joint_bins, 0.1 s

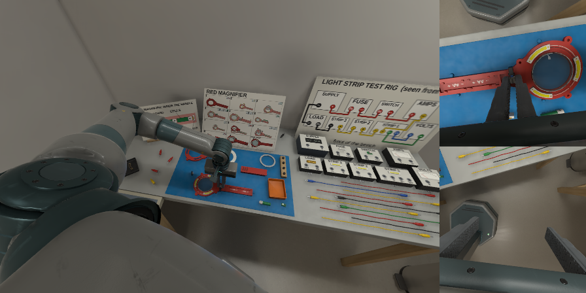R joints -15 124 15 121 -62 72 -145, 449 -427 431, 0 0 -100, 0 -100 0, 128. L joints 54 50 -90 118 -124 77 95, 439 246 20, 0 0 -100, -39 92 0, 11. Torso joints 897. Base. Head 33 50. Camera 119 41 755, 54 35 -77, 55 -84 0

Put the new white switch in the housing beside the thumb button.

128 128 128 128 128 128 128 255 128 128 128 128 128 128 128 42 128 128 128 128 128 128
